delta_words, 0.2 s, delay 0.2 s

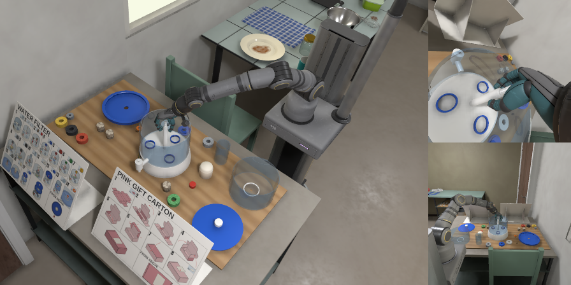R -67 1130 1040, 2 100 0, -98 2 22, 25, tips 13 20 105, 20 58 105, 5 58 105. Base. Camera 1317, 9 75 66, 99 -11 0

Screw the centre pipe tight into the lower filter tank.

R up 3 near 3 ccw 55 tipleft 1t500500500m499500500 B500500500
